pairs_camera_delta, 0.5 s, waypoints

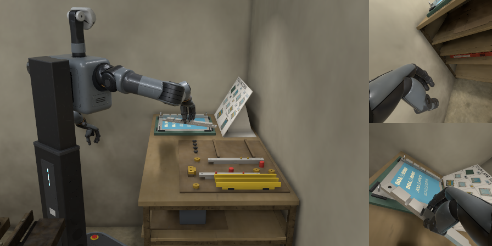R 8 -17 2017, -1 95 30, 32 -28 90, 18, tips 17 30 123, 25 65 124, 6 65 125, -14 65 121. L -556 114 2229, -1 95 32, -62 24 -74, 30, tips 17 -24 124, 26 -70 125, 6 -70 125, -13 -41 66. Base. Camera 1597, 1 -95 -31

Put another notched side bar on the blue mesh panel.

R: position x=-24 y=-9 z=+65 rotation rx=+0.5 ry=-19.5 rz=-6.4 grip=-15 thumb thumb_x=+3 thumb_y=+27 thumb_z=-10 index index_x=-1 index_y=-14 index_z=-5 middle middle_x=+0 middle_y=-9 middle_z=-4 ring ring_x=+0 ring_y=-2 ring_z=-1 | L: position x=+0 y=+0 z=+1 rotation rx=-0.1 ry=+0.0 rz=+0.0 grip=+1 thumb thumb_x=+0 thumb_y=+0 thumb_z=+0 index index_x=+0 index_y=+0 index_z=+0 middle middle_x=+0 middle_y=+0 middle_z=+0 ring ring_x=+0 ring_y=+0 ring_z=-1 | base forward=+0 left=+0 turn_left=+0.1
